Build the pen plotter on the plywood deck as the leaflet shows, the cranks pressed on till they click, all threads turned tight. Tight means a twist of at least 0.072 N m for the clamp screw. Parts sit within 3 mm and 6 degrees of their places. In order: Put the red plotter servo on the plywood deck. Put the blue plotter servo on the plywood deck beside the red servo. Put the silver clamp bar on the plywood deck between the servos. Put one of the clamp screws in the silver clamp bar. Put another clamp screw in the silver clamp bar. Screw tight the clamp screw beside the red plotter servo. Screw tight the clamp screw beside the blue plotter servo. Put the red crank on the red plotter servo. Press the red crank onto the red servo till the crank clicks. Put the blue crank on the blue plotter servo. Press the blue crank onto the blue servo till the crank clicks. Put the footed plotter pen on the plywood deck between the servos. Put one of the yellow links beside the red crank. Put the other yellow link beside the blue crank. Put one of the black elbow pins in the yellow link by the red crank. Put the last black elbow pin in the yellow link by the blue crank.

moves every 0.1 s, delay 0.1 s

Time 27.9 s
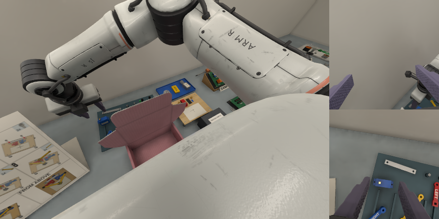C553 R422606322483594530587500550059e503516317 L393500273511528595598513485128e377548175 E470554

R499526504
R499525504500501500500
R499521502
R500516500500500500500
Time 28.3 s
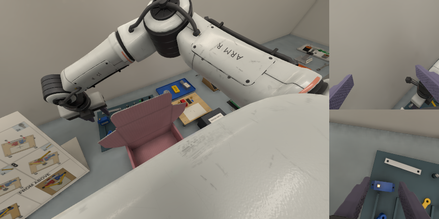C553 R422616323484594530587500549059e501522317 L393500273511528595598513485128e377548175 E470554

R500510500
R500505500
hold
hold
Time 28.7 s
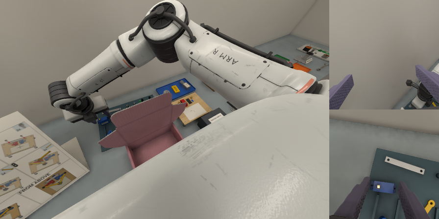C553 R422618323483594529587500549059e500524317 L393500273511528595598513485128e377548175 E470554

hold
R500490500
R500479500500500500511
R501471498
R502468497500500500521
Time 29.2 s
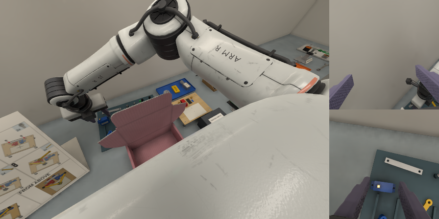C553 R422612323483594529587500549059e502520317 L393500273511528595598513485128e377548175 E470554

R502470496
R502476496
R501487497
hold
